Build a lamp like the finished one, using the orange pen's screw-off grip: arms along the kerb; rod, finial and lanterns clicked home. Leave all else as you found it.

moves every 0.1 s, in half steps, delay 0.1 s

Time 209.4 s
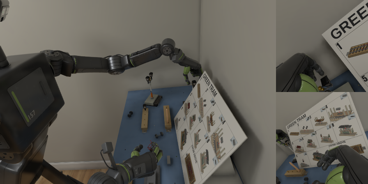C530 R487623373510536593599499490030t515524624i524569625m506569626r490540566l479539559e405601278 L552610464508600500400508504022t515479625i515428625m507456574r490460566l479461559e453584486

L520468496501500507500
L528476494500500509500
L528484494500500509500
L519490494502500505500
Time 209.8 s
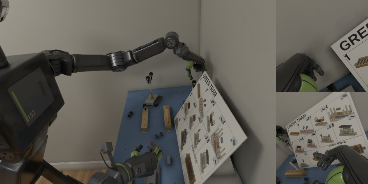C530 R487623373510536593599499490030t515524624i524569625m506569626r490540566l479539559e405601278 L556604463503600500400503504022t515479625i515428625m507456574r490460566l479461559e459578480

hold
hold
hold
hold
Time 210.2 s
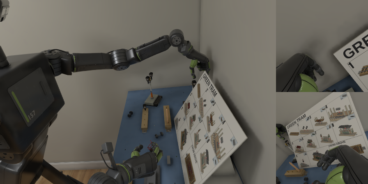C530 R487623373510535593599499490030t515524624i524569625m506569626r490540566l479539559e405601278 L559603462501600500400501504022t515479625i515428625m507456574r490460566l479461559e462575476

hold
L496504498
L496510498
L496510500
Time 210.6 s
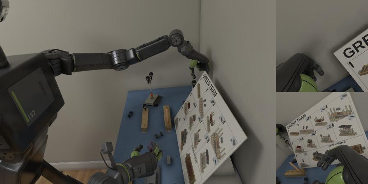C530 R487623373510535593599499490030t515524624i524569625m506569626r490540566l479539559e405601278 L559604462501600500400501504022t515479625i515428625m507456574r490460566l479461559e462575477

L496508500
L498510499
L499510497
L497516496
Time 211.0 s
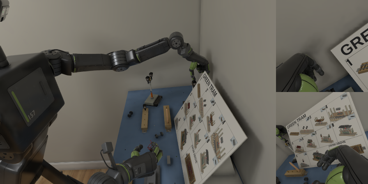C530 R487623373510535593599499490030t515524624i524569625m506569626r490540566l479539559e405601278 L559606462501600500400501504022t515479625i515428625m507456574r490460566l479461559e461577477

L499522497t500499500
L498528499
L499534502
Lt502499500
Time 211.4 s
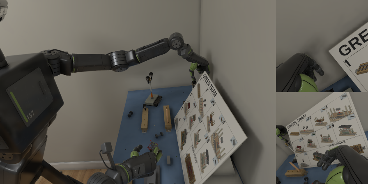C530 R487623373510535593599499490030t515524624i524569625m506569626r490540566l479539559e405601278 L559607462501600500400501504022t513479624i515428625m507456574r490460566l479461559e462577475

L498534504
Lt503499501
Lt504499501
L500530504t504501501i500498500
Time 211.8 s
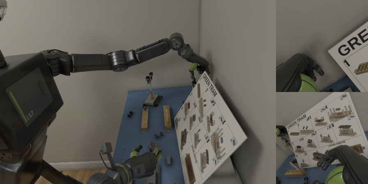C530 R487623373510535593599499490030t515524624i524569625m506569626r490540566l479539559e405601278 L559607461501600500400501504022t513479624i515428625m507456574r490460566l479461559e462577475

L498516504t504501501
L496498503t504501501e496496512
L492474503
L479452503t503501501
